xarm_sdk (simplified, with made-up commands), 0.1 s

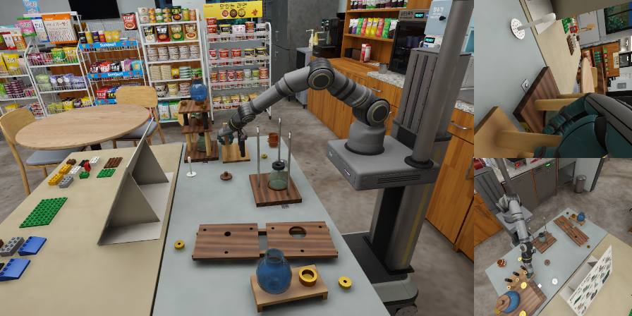R 606 -206 92, -12 -49 -87, 97 -23 0, 14, tips 13 26 104, 18 52 105, 3 53 105. Base. Camera 650 969 615, -6 -89 -46, -99 10 -5
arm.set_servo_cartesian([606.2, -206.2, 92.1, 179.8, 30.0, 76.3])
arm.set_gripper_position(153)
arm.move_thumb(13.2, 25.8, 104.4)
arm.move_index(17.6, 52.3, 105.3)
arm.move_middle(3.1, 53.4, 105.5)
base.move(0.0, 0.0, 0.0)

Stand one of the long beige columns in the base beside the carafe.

arm.set_servo_cartesian([605.0, -204.2, 129.8, 179.8, 30.0, 76.3])
arm.set_gripper_position(0)
arm.move_thumb(13.7, 34.5, 101.9)
arm.move_index(17.5, 46.7, 103.6)
arm.move_middle(3.4, 49.3, 104.1)
